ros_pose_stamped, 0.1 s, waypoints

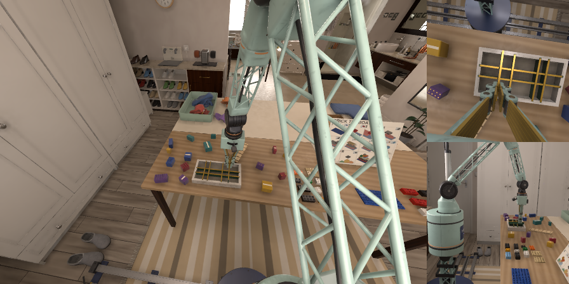R 641 197 79, 0 0 -100, 0 100 0, 4. Base. Camera 63 221 783, 73 10 -67, 13 -99 0
pose: {position: {x: 0.6413, y: 0.1966, z: 0.0789}, orientation: {x: 0.001, y: -1.000, z: -0.001, w: 0.001}}
gripper: {position: 0.0037}
base: {forward: 0.0000, left: 0.0000, turn_left: 0.000}

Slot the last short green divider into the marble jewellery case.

pose: {position: {x: 0.6392, y: 0.1963, z: 0.0689}, orientation: {x: -0.001, y: -1.000, z: -0.002, w: 0.001}}
gripper: {position: 0.0000}
base: {forward: 0.0000, left: 0.0005, turn_left: 0.000}
